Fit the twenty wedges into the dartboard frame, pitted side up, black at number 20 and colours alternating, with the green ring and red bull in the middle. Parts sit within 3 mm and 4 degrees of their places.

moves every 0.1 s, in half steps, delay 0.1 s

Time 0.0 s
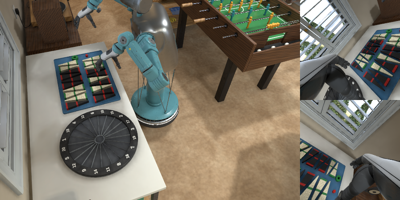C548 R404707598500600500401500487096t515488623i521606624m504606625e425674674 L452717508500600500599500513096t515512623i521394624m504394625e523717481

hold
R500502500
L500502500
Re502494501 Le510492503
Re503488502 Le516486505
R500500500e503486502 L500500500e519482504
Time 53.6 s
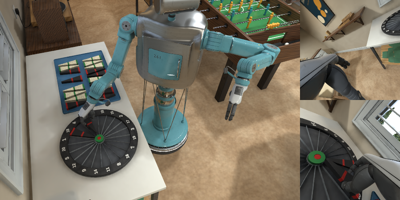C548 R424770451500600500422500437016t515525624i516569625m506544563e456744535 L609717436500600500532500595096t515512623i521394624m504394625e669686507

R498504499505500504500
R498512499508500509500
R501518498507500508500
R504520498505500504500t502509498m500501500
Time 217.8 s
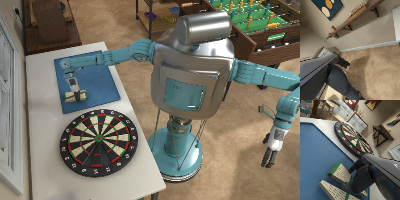C548 R397778506500600500535500406016t515525624i516569625m507543568e454717531 L634717376500600500530500595096t515512623i521394624m504394625e692686449

R514428471498514499500m500500497
R538444438500530500500
R562470406500544500500
R575490389498554499500m500501499
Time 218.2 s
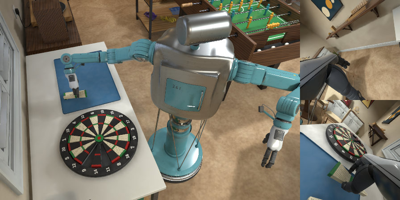C548 R401765499500600501524501403016t515525624i516569625m507543564e460720536 L634717376500600500530500595096t515512623i521394624m504394625e692686449

R574498383498556499500
R569502379498560499500
R565500379498564499500
R559500377497568500500e551560438
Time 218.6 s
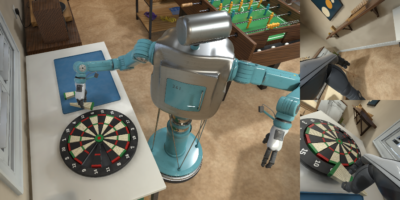C548 R415764475500600502483502401016t515525625i516569625m507544563e475732534 L634717376500600500530500595096t515512623i521394624m504394625e692686449

R553500375497572500500e545564412
R545498372497576500500e541562384
R538498371500582500500e527548373
R532498369500586500500e507530366
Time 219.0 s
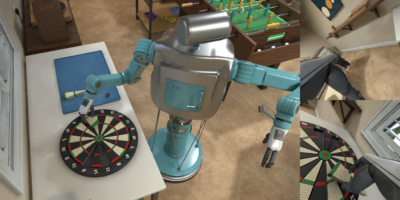C548 R426764449501600501437501423016t515525625i516569625m507544563e485744516 L634717376500600500530500595096t515512623i521394624m504394625e692686449

R526500367500590500500e482510365
R521500367500592503500e476494351
R516500370500592503500e483478338
R514506383500584503500e506466343
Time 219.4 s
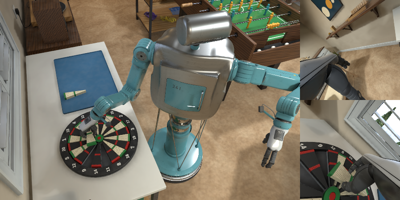C548 R432765421501600501403502476016t515525625i516569625m507544563e483747487 L634717376500600500530500595096t515512623i521394624m504394625e692686449

R511512404500568503500e520460368
R508520442499540502500
R505526476
R502520497
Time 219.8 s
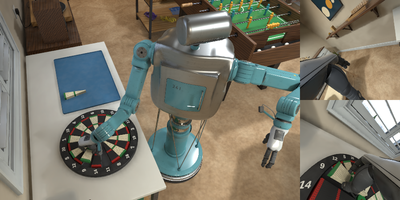C548 R435767401500600501403500525016t515525625i516569625m507544563e485740460 L634717376500600500530500595096t515512623i521394624m504394625e692686449

hold
hold
hold
Rt502509498m500501499
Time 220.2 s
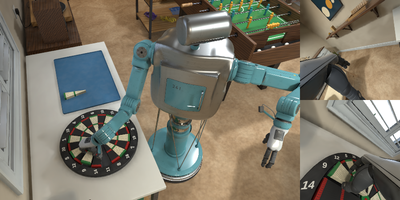C548 R435769400500600500403500525016t515525625i516569625m507544563e485741460 L634717376500600500530500595096t515512623i521394624m504394625e692686449

hold
hold
R500504500492504501500
R502506501485506504500
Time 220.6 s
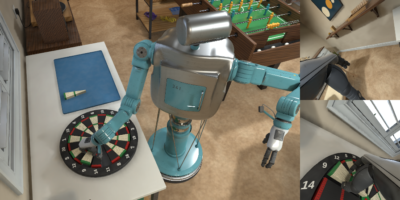C548 R435770400500600499403500525017t516525624i516569625m507545562e486741460 L634717376500600500530500595096t515512623i521394624m504394625e692686449

R503512502485504504500
R502516504488502503500
R499518504492500501500
R499514504
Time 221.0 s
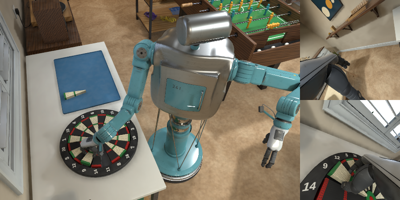C548 R435772401498599489404501528017t516525624i516569625m507545562e488743464 L634717376500600500530500595096t515512623i521394624m504394625e692686449

R500508503
hold
hold
hold
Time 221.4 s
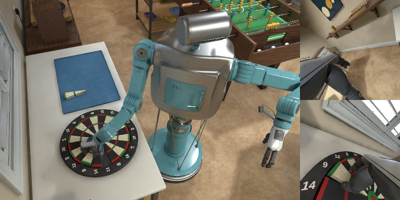C548 R435774401498599488404501528017t516525624i516570625m507545562e489744465 L634717376500600500530500595096t515512623i521394624m504394625e692686449

hold
Rt500504499i500496499
R500502500t500499500i500499500
Ri500501500
Rt500498500i500502500
Ri500502500
R500500500
R500486500t500498500
R496470505500502500500i500501500
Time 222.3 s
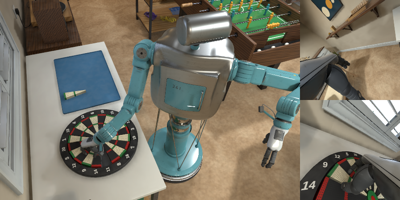C548 R435774401498599489404501528020t516524624i516572625m507545562e489744465 L634717376500600500530500595096t515512623i521394624m504394625e692686449

R476460532502508501500t500498500m500499504
R453460564503516500500i500499500m500498507
R434476593503524500500i499500500m500498507
R424492610504528498500m500500506e464506546
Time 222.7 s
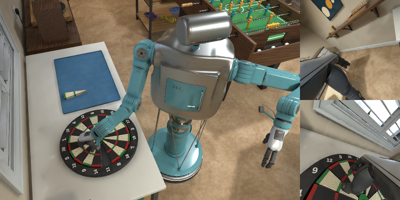C548 R430767408497599490406501533021t515522624i516572625m507544566e486744467 L634717376500600500530500595096t515512623i521394624m504394625e692686449

R422498619504530498500m500500505e462506552
R425500621504532498500e466502549
R429500624506532499500
R432500626506532499500
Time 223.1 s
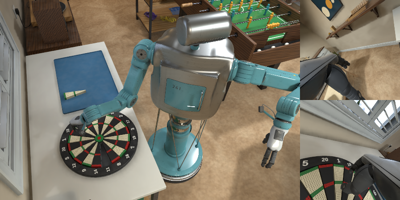C548 R415766432497600492415501553021t515521624i515572625m507543573e479745477 L634717376500600500530500595096t515512623i521394624m504394625e692686449

R435500629504530498500
R440500629504530498500
R446500631504532498500
R450500632504532498500e473490550
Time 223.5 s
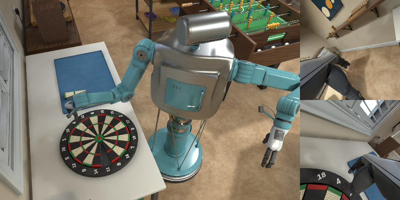C548 R401766460497600496429501570021t515521624i515572625m507543574e474744487 L634717376500600500530500595096t515512623i521394624m504394625e692686449

R453500634504530498500
R456500637504530498500
R462500636504530498500
R466502631504528498500
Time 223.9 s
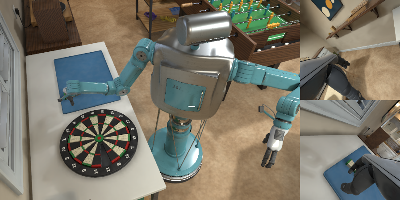C548 R392766488499600498447501585021t515521624i515572625m507543574e469742497 L634717376500600500530500595096t515512623i521394624m504394625e692686449

R472516609504524498500
R481532580501518498500
R491538543502510501500
R498536516
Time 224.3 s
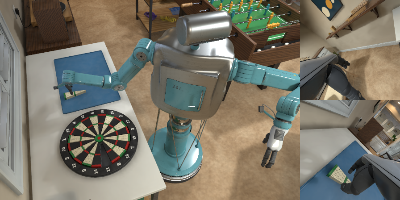C548 R386769512500600499463501593021t515521624i515573625m507543574e465739503 L634717376500600500530500595096t515512623i521394624m504394625e692686449

R502522501
hold
hold
hold
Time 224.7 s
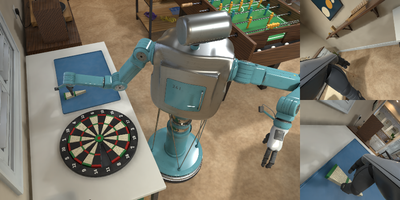C548 R386774514500600500464500593021t515521624i515573625m507543574e466740503 L634717376500600500530500595096t515512623i521394624m504394625e692686449

hold
R497518500500498500500e501500508
R496534502500494500500
R499526502
R500510500
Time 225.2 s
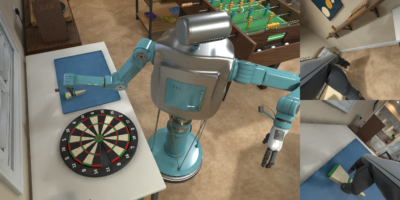C548 R385777514500600500462500593021t515521624i515573625m507543574e466740504 L634717376500600500530500595096t515512623i521394624m504394625e692686449

hold
hold
Rt500503500i501498500
Rt500505500i501496500
R500502500i500496500
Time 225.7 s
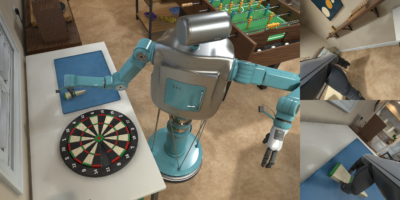C548 R385778514500600500461500592021t515522624i515572625m507543574e467740504 L634717376500600500530500595096t515512623i521394624m504394625e692686449

Rt500499500i500499500
Rt500503499i500498499
Rt500507499i501494499m500500498
Rt501509498i501492498m500500497
Ri501492499m500500497
Rt501508498m500500497
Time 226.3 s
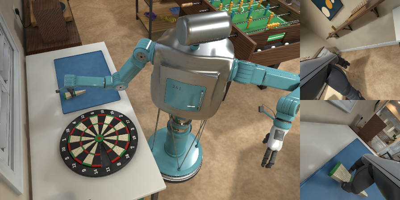C548 R385779514500600500461500592016t515525624i515570625m507543572e467740504 L634717376500600500530500595096t515512623i521394624m504394625e692686449

R500498500m500500497
R500486500m500500497
R501468498
R508438486500494500500t500508499m500500497
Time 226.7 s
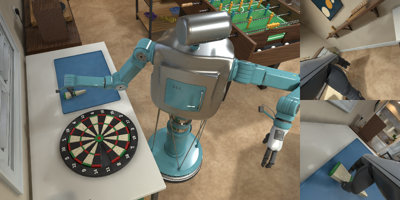C548 R385778514500600500461500592016t516526624i515570625m507543568e467740504 L634717376500600500530500595096t515512623i521394624m504394625e692686449

R518418469501488498500
R539416434501474498500m500500497
R558426404498462499500
R571438386498454499500
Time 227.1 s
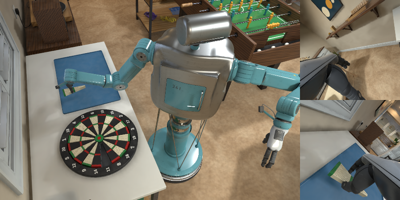C548 R389763507500600501453499588016t515526624i515570625m507543565e467740504 L634717376500600500530500595096t515512623i521394624m504394625e692686449

R573448380501452498500m500501499e531520458
R573456380501452498500e540524418
R572464379500454497500e550522398
R573472377500454497500e552514409
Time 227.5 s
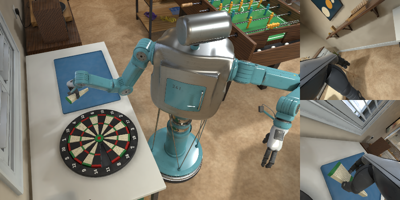C548 R404751483499600501426499567016t515526624i515570625m507544563e474745495 L634717376500600500530500595096t515512623i521394624m504394625e692686449

R573480380498452499500e548508431
R572492382498452499500
R572504382498454499500
R572514382498454499500
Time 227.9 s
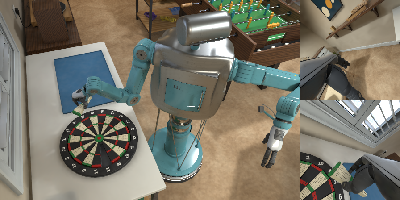C548 R419747457500600500408500538016t515526624i515570625m507544563e485747480 L634717376500600500530500595096t515512623i521394624m504394625e692686449

R572524382498452499500
R572534382500452500500
R572544382500454500500
R572550382498454499500
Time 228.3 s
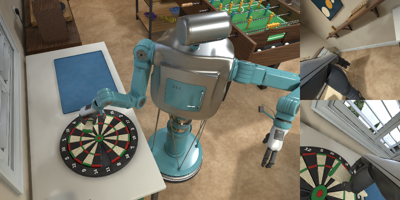C548 R434751432499600501400499505016t515526624i515570625m507544563e493748476 L634717376500600500530500595096t515512623i521394624m504394625e692686449

R571554383498454499500e507500498
R564556396498458499500e473500510
R552556416498466499500e452498514
R531550451498480496500e454496516
